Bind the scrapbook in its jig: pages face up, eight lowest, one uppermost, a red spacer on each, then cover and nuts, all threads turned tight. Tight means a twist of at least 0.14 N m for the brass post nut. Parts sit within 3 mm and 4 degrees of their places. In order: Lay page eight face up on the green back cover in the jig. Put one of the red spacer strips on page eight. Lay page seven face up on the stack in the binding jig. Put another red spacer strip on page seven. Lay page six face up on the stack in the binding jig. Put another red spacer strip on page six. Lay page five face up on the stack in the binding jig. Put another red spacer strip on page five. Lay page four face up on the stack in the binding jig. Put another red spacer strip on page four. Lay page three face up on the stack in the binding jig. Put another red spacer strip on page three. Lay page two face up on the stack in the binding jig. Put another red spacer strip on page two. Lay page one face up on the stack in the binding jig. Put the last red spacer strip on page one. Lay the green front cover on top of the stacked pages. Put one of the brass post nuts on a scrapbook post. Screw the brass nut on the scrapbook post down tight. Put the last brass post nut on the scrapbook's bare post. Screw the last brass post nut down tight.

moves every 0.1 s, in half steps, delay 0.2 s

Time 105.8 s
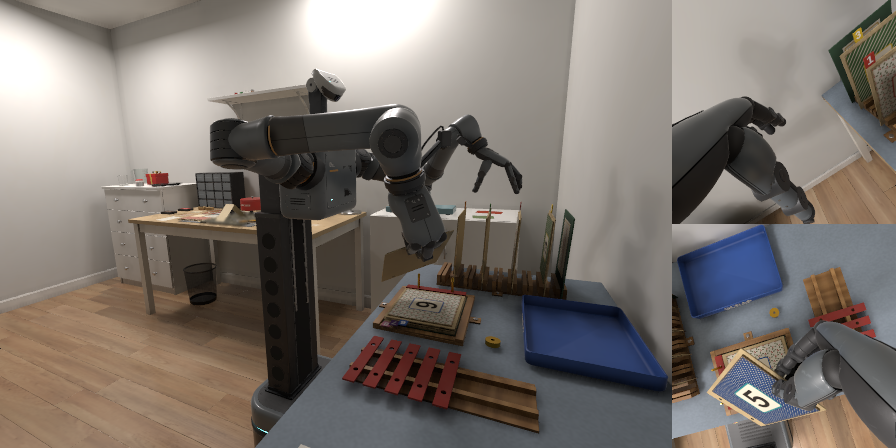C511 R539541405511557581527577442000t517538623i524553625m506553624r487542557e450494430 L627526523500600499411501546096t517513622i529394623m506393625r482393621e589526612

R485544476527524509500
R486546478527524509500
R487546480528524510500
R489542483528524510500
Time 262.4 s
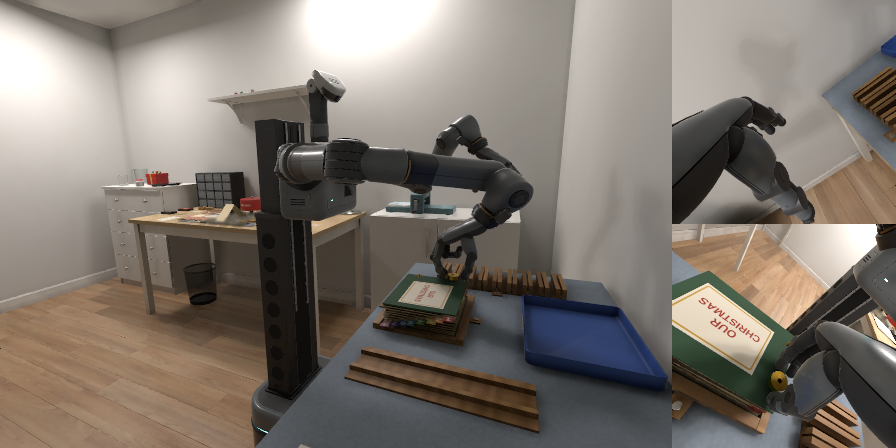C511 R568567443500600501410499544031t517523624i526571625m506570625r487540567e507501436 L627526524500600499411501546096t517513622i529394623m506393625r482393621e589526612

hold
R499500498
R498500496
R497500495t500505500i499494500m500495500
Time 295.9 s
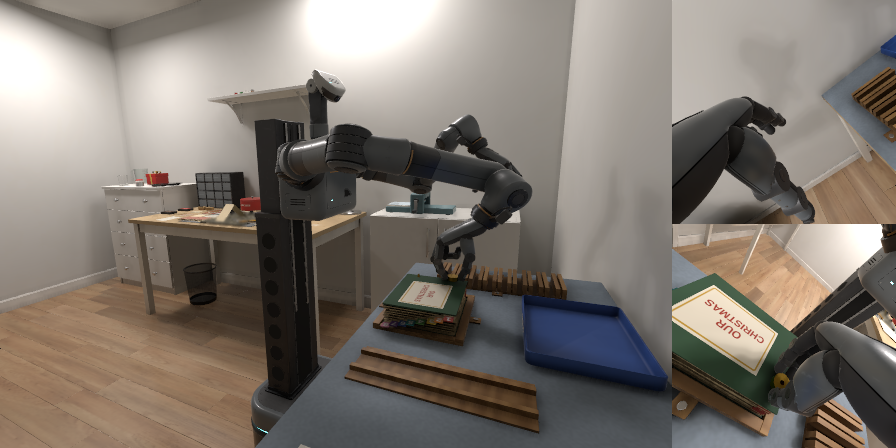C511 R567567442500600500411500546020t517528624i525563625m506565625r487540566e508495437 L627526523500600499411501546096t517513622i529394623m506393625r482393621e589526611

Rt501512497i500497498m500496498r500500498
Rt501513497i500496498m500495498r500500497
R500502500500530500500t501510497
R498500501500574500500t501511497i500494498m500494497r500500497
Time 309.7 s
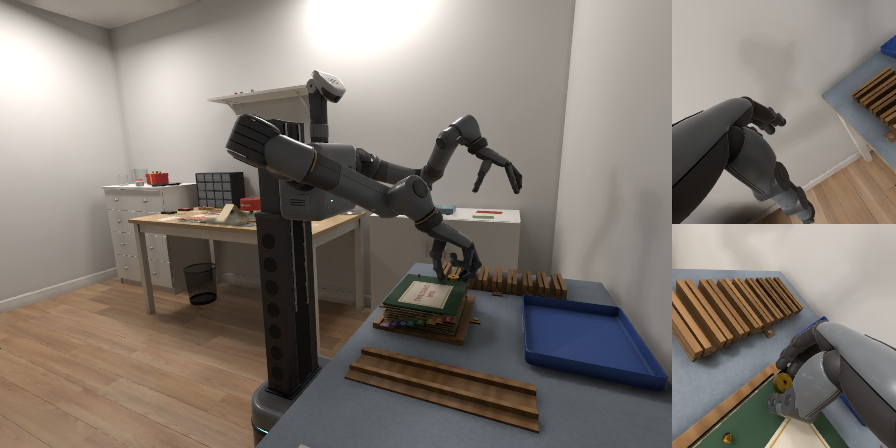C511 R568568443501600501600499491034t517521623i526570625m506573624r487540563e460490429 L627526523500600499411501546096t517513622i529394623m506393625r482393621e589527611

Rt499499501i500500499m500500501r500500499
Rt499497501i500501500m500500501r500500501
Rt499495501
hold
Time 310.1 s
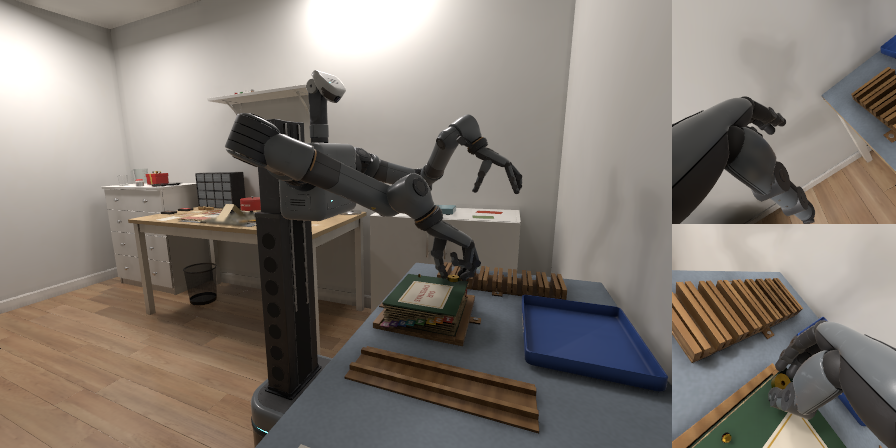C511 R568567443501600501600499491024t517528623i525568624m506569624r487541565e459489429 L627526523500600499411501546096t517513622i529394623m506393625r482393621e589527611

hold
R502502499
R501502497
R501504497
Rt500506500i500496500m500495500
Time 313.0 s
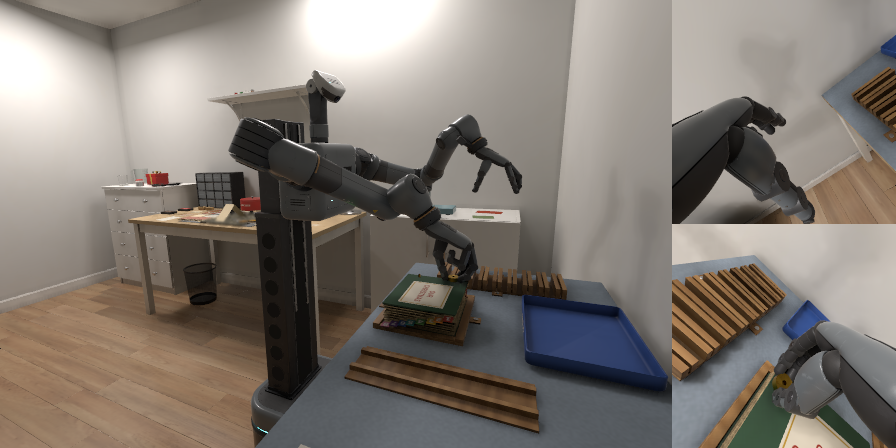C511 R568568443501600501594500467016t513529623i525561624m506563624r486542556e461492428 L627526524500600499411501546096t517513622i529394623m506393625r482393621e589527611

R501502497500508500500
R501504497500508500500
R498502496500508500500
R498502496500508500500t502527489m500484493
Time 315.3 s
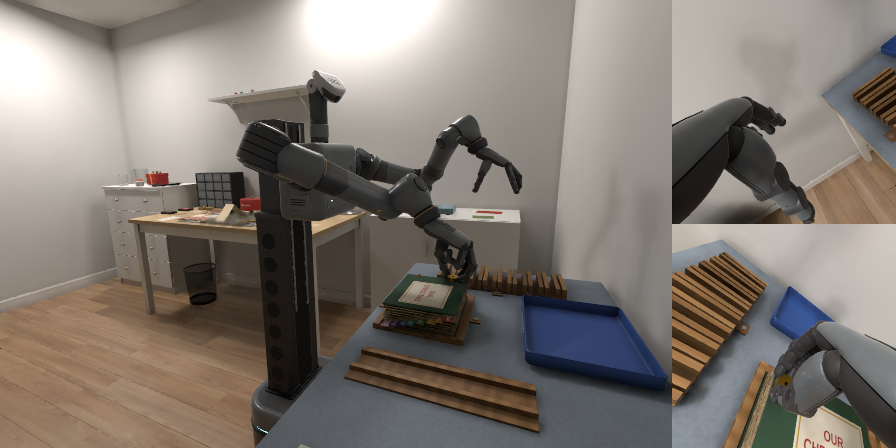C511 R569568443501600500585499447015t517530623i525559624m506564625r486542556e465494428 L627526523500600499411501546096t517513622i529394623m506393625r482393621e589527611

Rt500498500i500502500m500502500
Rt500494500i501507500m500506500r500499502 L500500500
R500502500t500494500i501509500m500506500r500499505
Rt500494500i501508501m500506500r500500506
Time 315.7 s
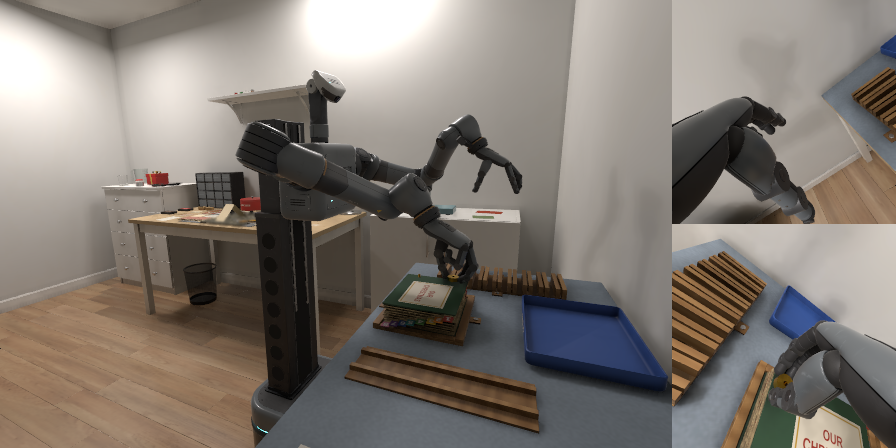C511 R569568443501600500584499446020t517528623i525562624m506567624r486542556e465494428 L627526523500600499411501546096t517513622i529394623m506393625r482393621e589527611

Ri500504501r500499506
R500500500t500497501r500499505
R499496498i500501500r500499504
R498494496500502500500t500506500i500498500m500498500
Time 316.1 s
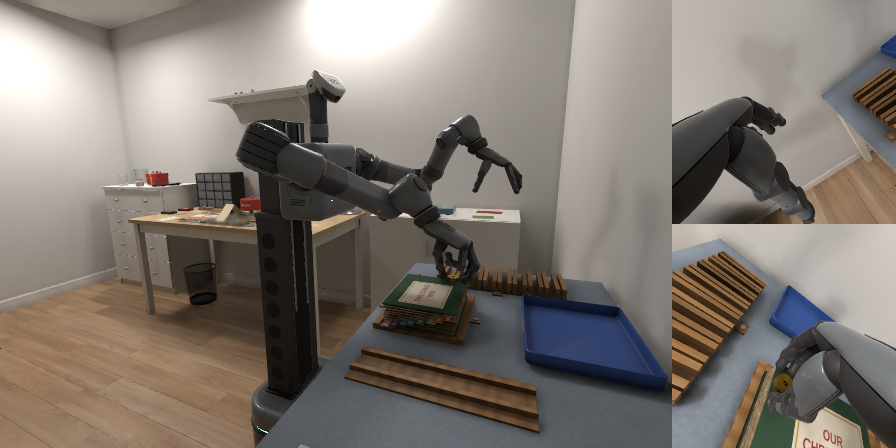C511 R569568443501600500584500446033t517522623i526570625m506573624r487541564e465494428 L627526523500600499411501546096t517513622i529394623m506393625r482393621e589527611

R498496496t501513498i500495499m500495499r500500498
Rt501517496i499493498m500492498
Rt500497500i500502500m500499500r500500501
Rt499493501m500502501
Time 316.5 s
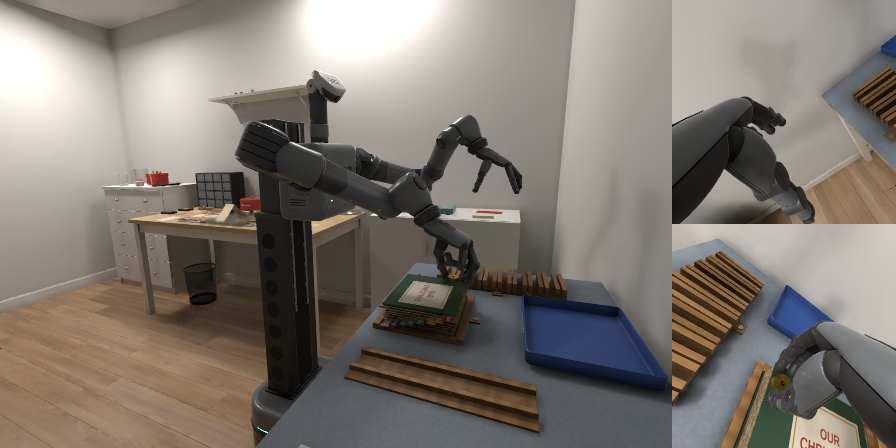C511 R568568443501600500584500446021t518530623i525566624m506568623r487541564e464493428 L627526524500600499411501546096t517513622i529394623m506393625r482393621e589527612

R501498497t499491501
Rt499496501
Rt500499500
R498500501t500501500
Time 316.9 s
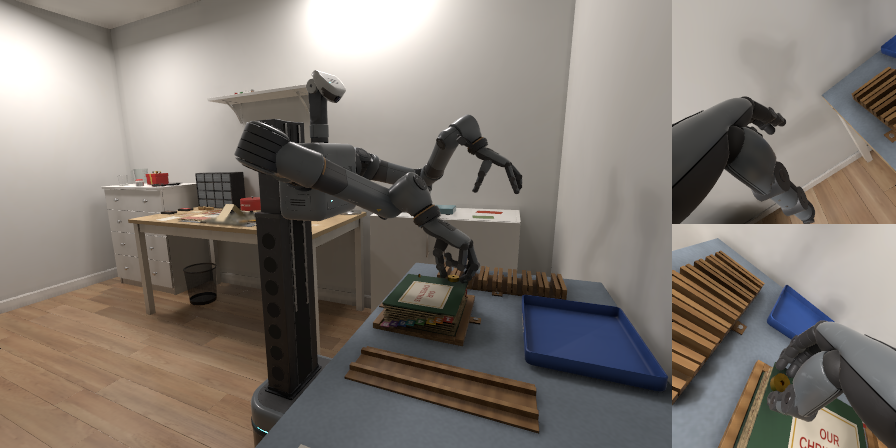C511 R568568442501600500584500446031t517523623i526570624m506570624r487541566e464493428 L627527523500600499411501546096t517513622i529394623m506393625r482393621e589527612

R500502500t500505500i500497500m500497500
Rt500505500i500496500m500496500
Rt500505500m500495500
Rt500504500i500496500m500495500
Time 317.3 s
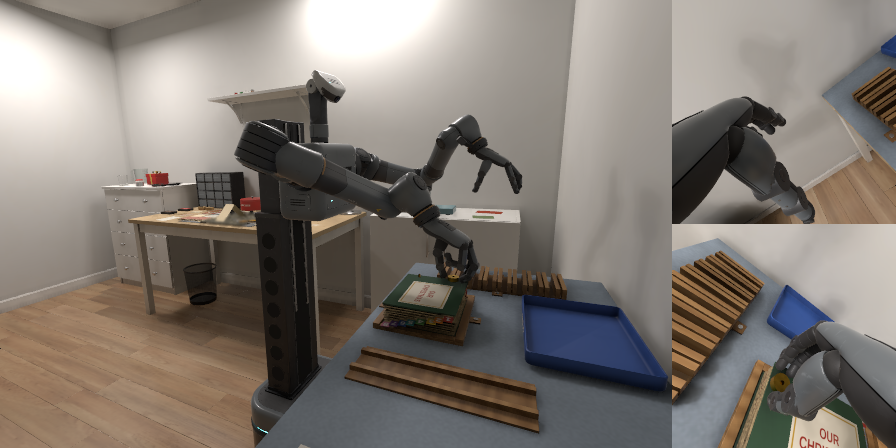C511 R568568442501600500584500446026t517526624i525568624m506568624r487541567e464493428 L627526523500600499411501546096t517513622i529394623m506393625r482393621e589527612

R498500501t500499500i500496500m500495500
Ri500496500m500498500
Ri500496500m500501500
R500502500i500496500
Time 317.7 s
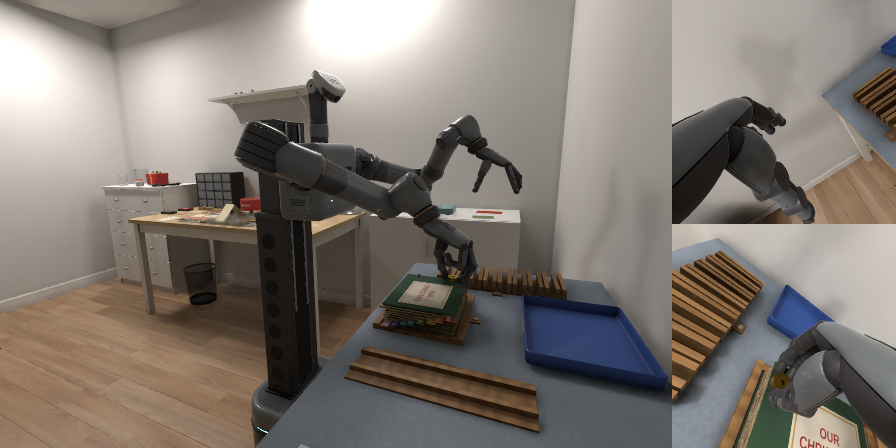C511 R568568442501600500584499446021t517526624i525563624m506564625r487541567e464493428 L627527523500600499411501546096t517513622i529394623m506393625r482393621e589527612

Rt501509498i500497499m500495498r500500499
R498502501t502521494i499492497m500489496r500500497
Rt503526491i499489496m500487495
Rt502520494i499491497m500489496r500500497
R499502498r500500497
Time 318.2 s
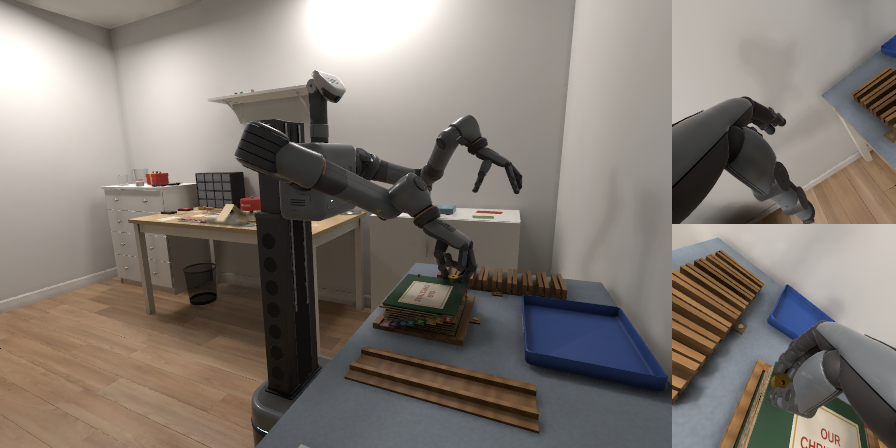C511 R568568443501600500584500446016t517530623i525561624m506564624r487541564e464494428 L627527523500600499411501546096t517513622i529394623m506393625r482393621e589527612

hold
Rt502520493i499490496m500488495r500500497
Rt502523492i499489496m500487495 L499500498
R499502498501502502500t503526490i499487495m500486494r500500497
R499502498501510502500t503528489i499487495m500485493
R499502498500516500500r500501498
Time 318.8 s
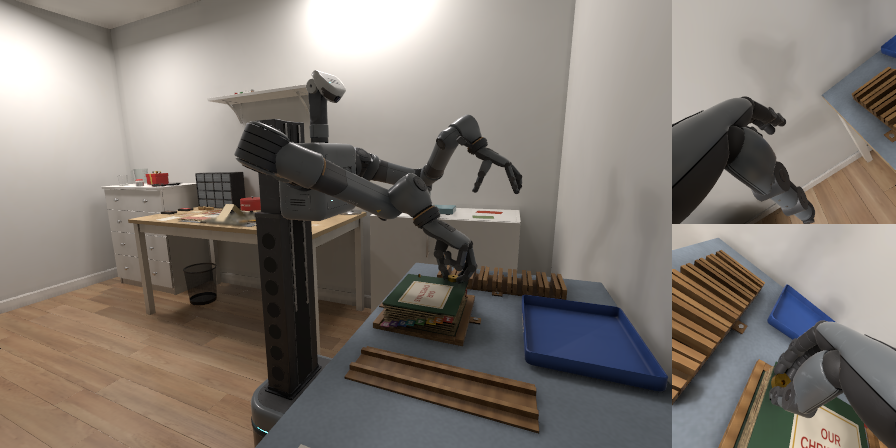C511 R568568443501600500584500446016t517530623i525561624m506563624r487541560e464494428 L627527523500600499411501546096t517513622i529394623m506393625r482393621e589527611

R499502498500518500500
R499502498500520500500r500501499
R499502498500520500500
R499502498500520500500
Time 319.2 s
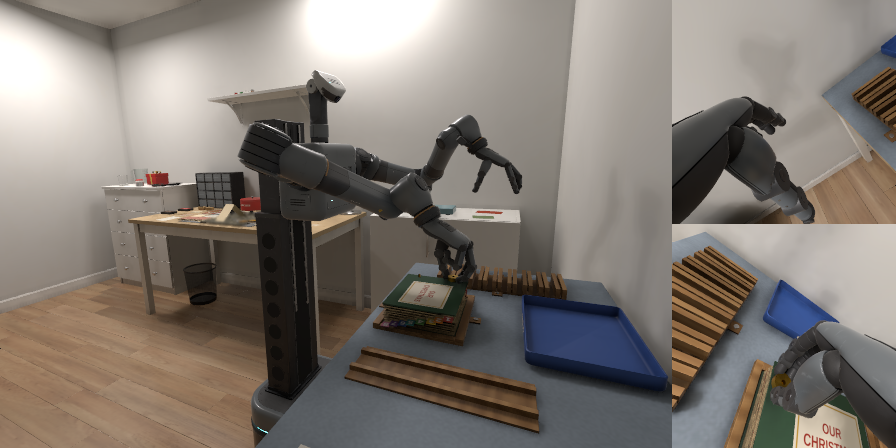C511 R568568443500600501578500437016t515530623i525561624m506563624r487542558e467495427 L627527524500600499411501546096t517513622i529394623m506393625r482393621e589527611

R499502498500520500500
R499502498500518500500
R498502496500512500500t508528489i499488496m500484493r500501499
R498502496500508500500
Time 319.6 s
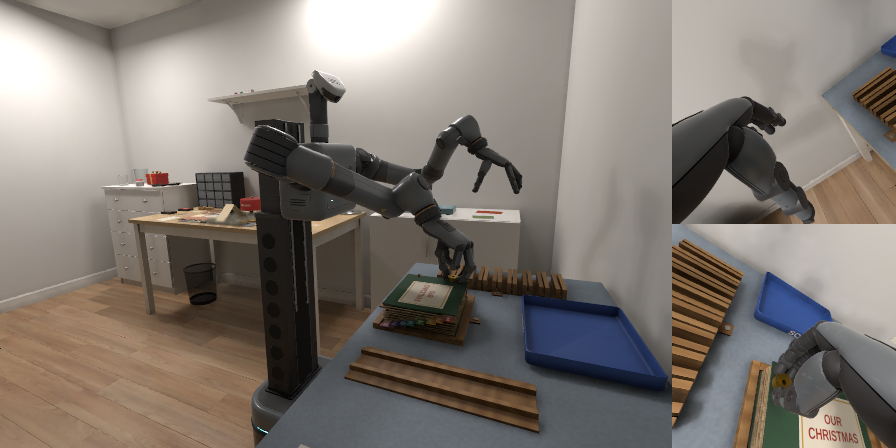C511 R568568443501600500568500427015t513530623i525560623m506564624r487542557e470496427 L627527524500600499411501546096t517513622i529394623m506393625r482393621e589527611

R498502496500508500500
R498502496501508502500
R498502496501508502500
R498504496500508500500
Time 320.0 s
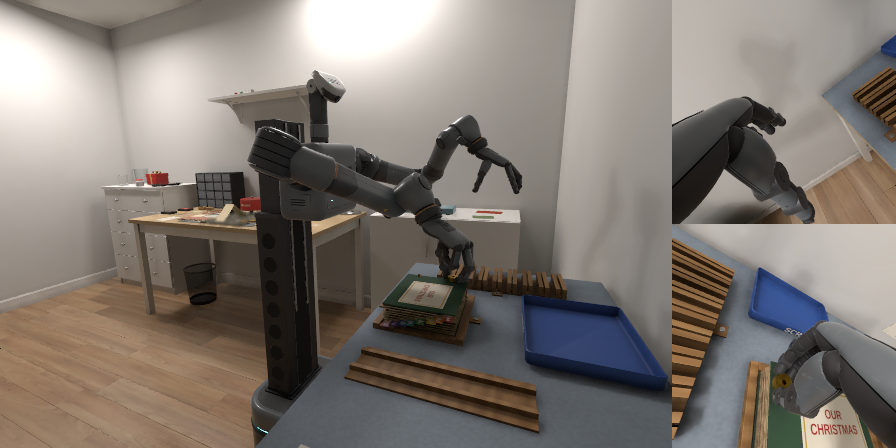C511 R569568443501600500564500423015t513530623i525560624m506564624r486543556e471496427 L627527524500600499411501546096t517513622i529394623m506393625r482393621e589527611

R496502497500508500500t510528489
R496502497500508500500
R498502496500508500500
R498502496500508500500
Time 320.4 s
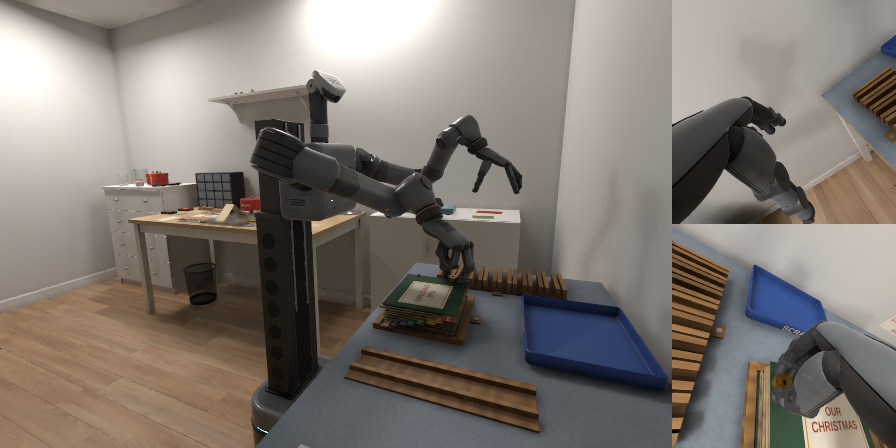C511 R569568443501600501560500420015t513530623i525560624m506564624r486543556e472497427 L627526524500600499411501546096t517513622i529394623m506393625r482393621e589527611

R499500498500500500500
hold
Rt510529489i499489496
hold
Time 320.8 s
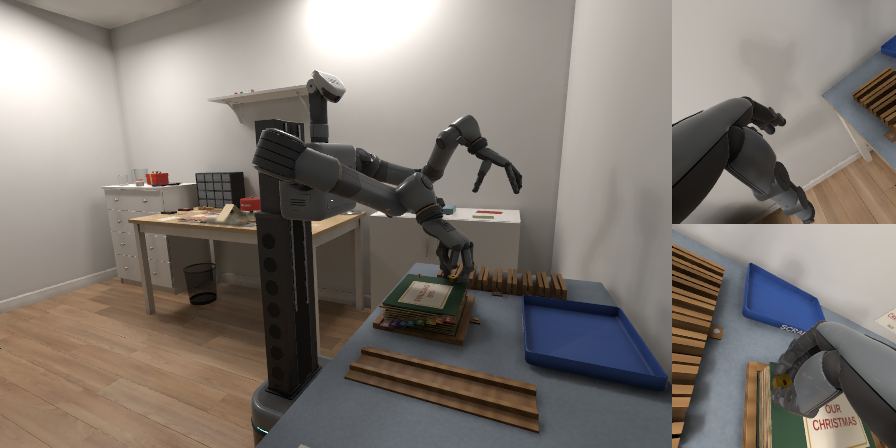C511 R569568443501600500559500419016t514530623i525560624m506564624r486543556e472497427 L627527523500600499411501546096t517513622i529394623m506393625r482393621e589527611

hold
Rt508524492i499491497m500487495
Rt503509498i500497499m500495498
Rt500499500i500501500m500501500
Rt500499500i500501500m500501500
Rt500499500i500502500m500502500
Rt501499500i500502500m500502500
Rt501495500i500505500m500505500r500500501
Rt502494500i501507500m500507500r500499505
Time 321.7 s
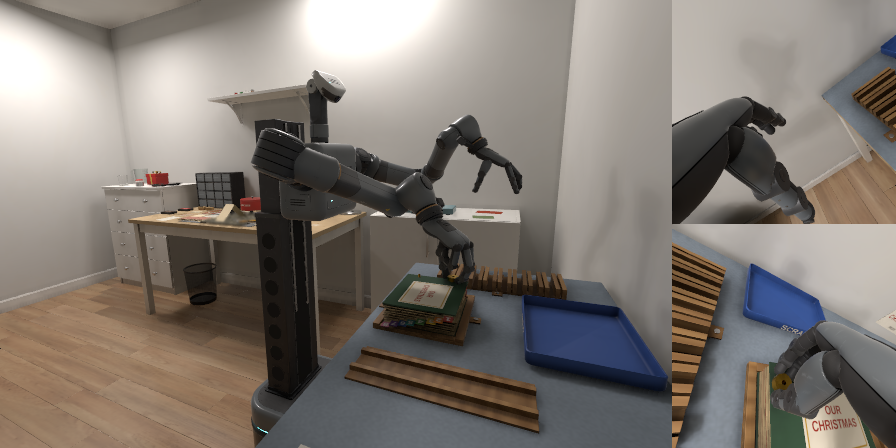C511 R569568443501600501559500419021t514527623i525563624m506566625r486543556e472497427 L627527523500600499411501546096t517513622i529394623m506393625r482393621e589527611

Rt502495500i501507500m500507500
Rt502499500i500504500m500506500r500499505
R501498502r500499505
R501486502r500499505
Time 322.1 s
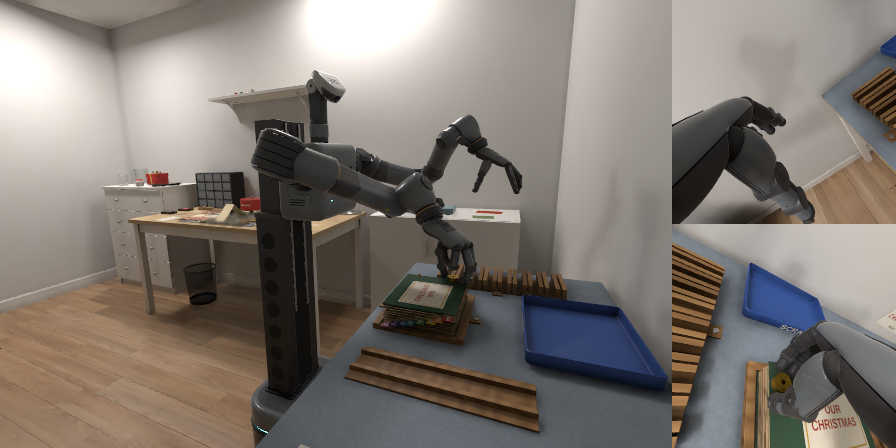C511 R568568442501600500559500419034t516522623i526571624m506573624r487542561e472497427 L627526523500600499411501546096t517513622i529394623m506393625r482393621e589527611

R500472500i500501500m500499500r500499504
R500456500m500497500
R498448501501500502500
R498456501
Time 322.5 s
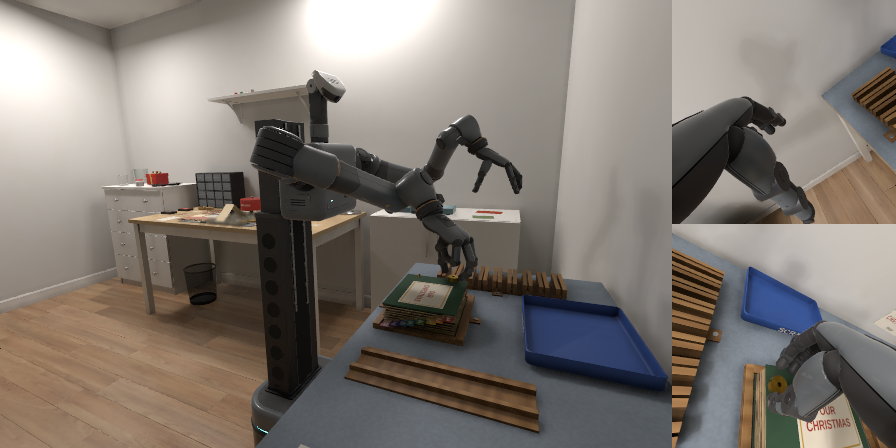C511 R568565443501600501559500419034t517522623i526571624m506574624r487540566e471496427 L627527523500600499411501546096t517513622i529394623m506393625r482393621e589527611

R500468500498500501500
R500482500
hold
hold
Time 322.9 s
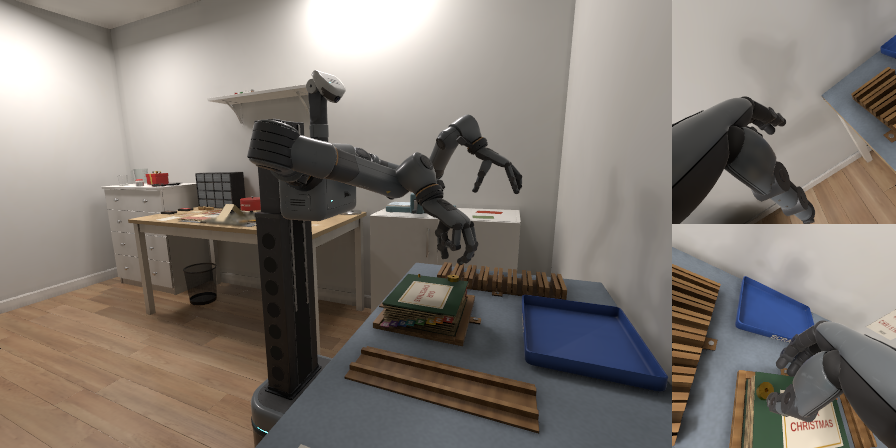C511 R568556443500600500559500419033t517523623i526572624m506572624r487540567e470492428 L627527523500600499411501546096t517513622i529394623m506393625r482393621e589527611

hold
B500500502
B499500507
B498500516
B497500526
R501498502 L500500504 B496500535
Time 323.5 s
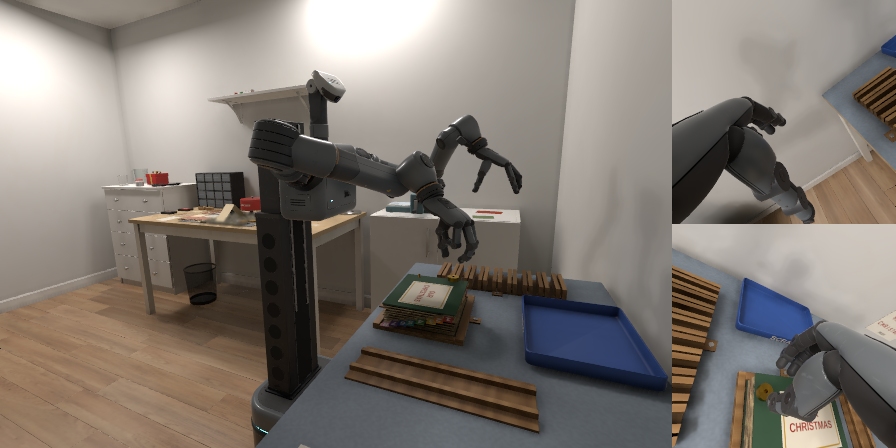C511 R569556443500600500559500419033t517523623i526572624m506572624r487540567e471492428 L627527524500600499411501545096t517513622i529394623m506393625r482393621e588527612

B495500543
R502500504500498500500 B495500550
R501500502 B494500557
B493500563
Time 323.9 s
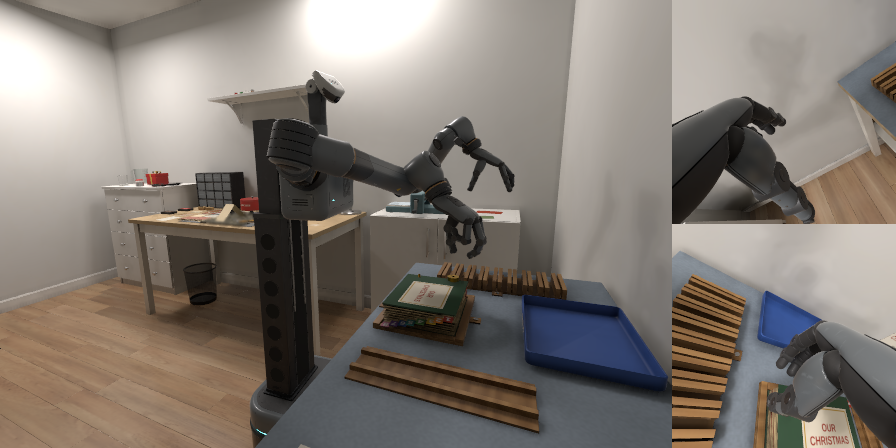C511 R580556455500600500568500427033t517523623i526572624m506572624r487540567e486492429 L628527543500600500406501535096t517513622i529394623m506393625r482393621e578527628

L499498503 B492499569
R499498503 B492499574
L499500503 B491499578
B491499581
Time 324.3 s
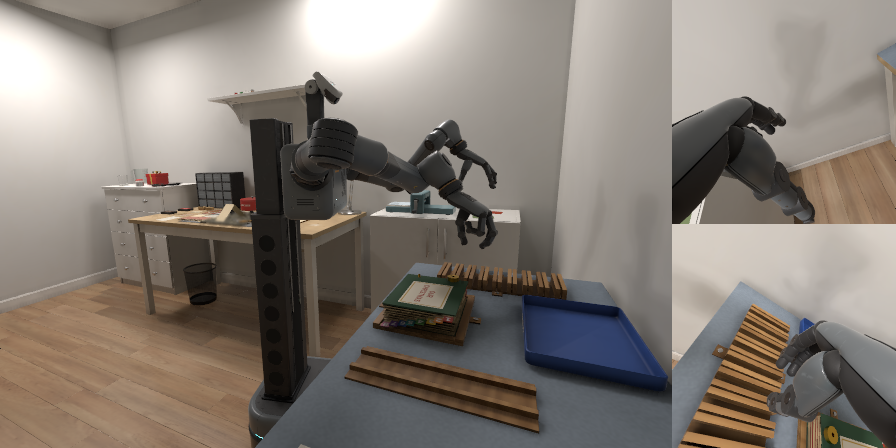C511 R593556475500600500580500439033t517523623i526572624m506572624r487540567e503492433 L626527569500600500402500519096t517513622i529394623m506393625r482393621e565527643

B491499583
L498498501 B491499584
R500500500 B490499584
B491499582
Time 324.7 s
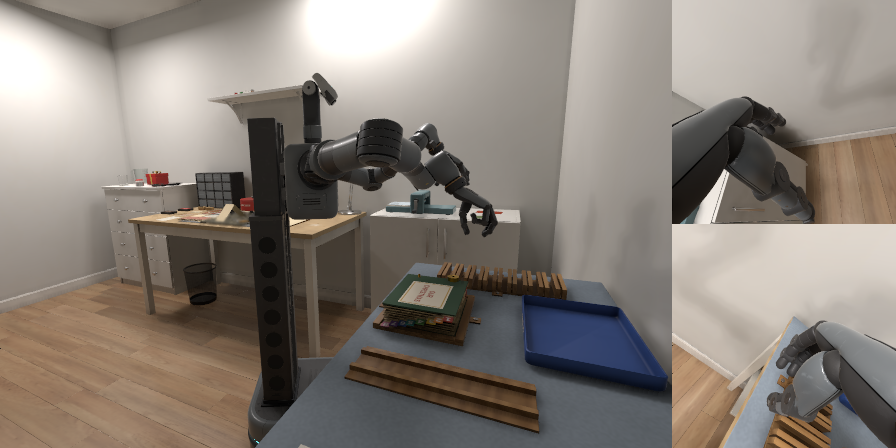C511 R606556506500600500592500460033t517523623i526572624m506572624r487540567e528492444 L616527605501600500400501495096t517513622i529394623m506393625r482393621e539527663

B491499580
B491499578
Rt500499500 B492499574
B492499570
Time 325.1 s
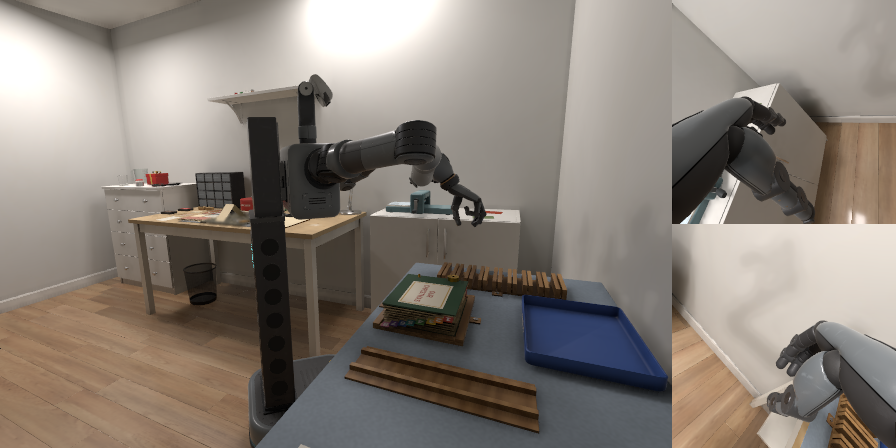C511 R611556541500600500599500484033t517523623i526572624m506572624r487540567e551492462 L596527640501600500404501471096t517513622i529394623m506393625r482393621e507527676

B493499565
B494499558
L501500497 B494499550
R501500497 B495499543
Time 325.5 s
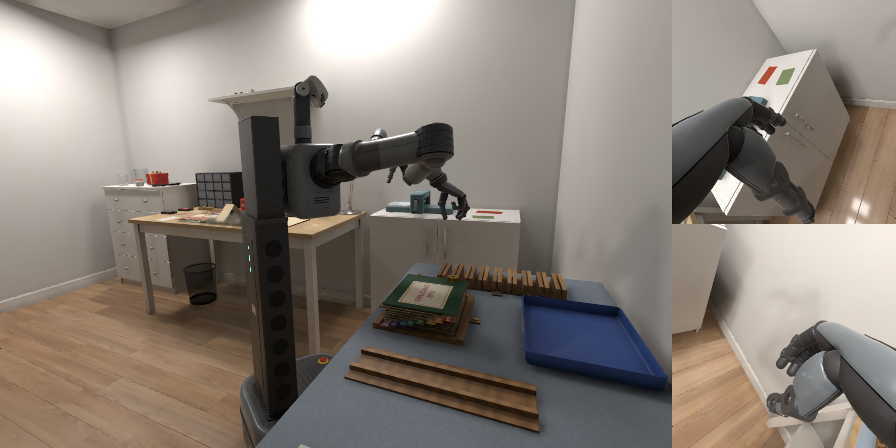C511 R608556571500600500600500505034t517522623i526572624m506572624r487540567e566492481 L573527665501600500413501451096t517513622i529394623m506393625r482393621e478527681

L501498497 B496500535
R501500497 B497500528
L502500499 B498500519
R501500497 B499500510
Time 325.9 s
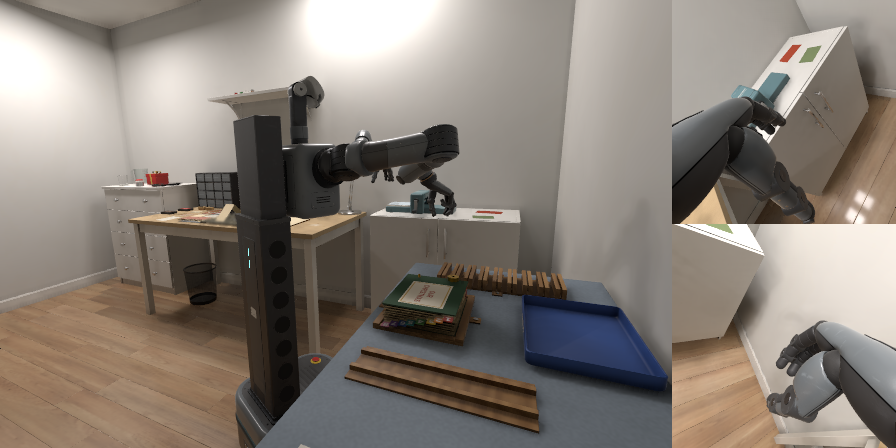C511 R602556591500600500598500519034t517522623i526572624m506572624r487540567e575492496 L554526678501600500421501439096t517513622i529394623m506393625r482393621e457527681

L504500498 B498500505
R501500497 B492500509
B484499520
R496496500 L493498499 B474499532
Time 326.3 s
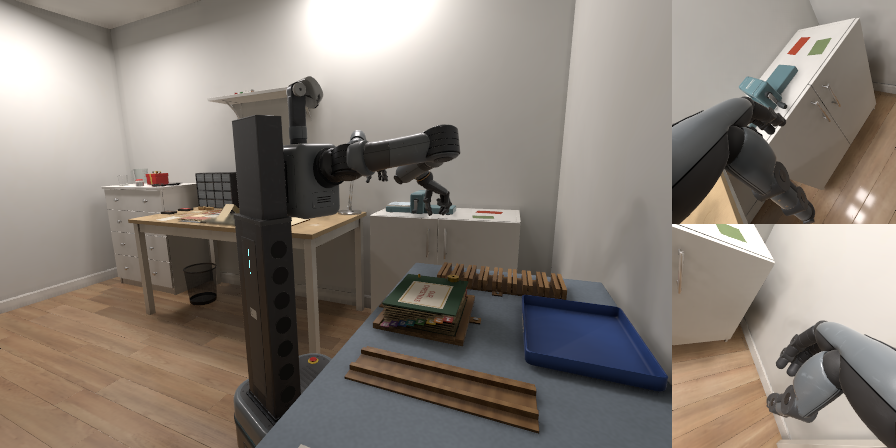C511 R601556594500600500598500522034t517522623i526572624m506572624r487540567e575492498 L551527680501600500422501437096t517513622i529394623m506393625r482393621e455527681

R492494502 B465498540
B457498547
L496496497 B451497555
B446497562
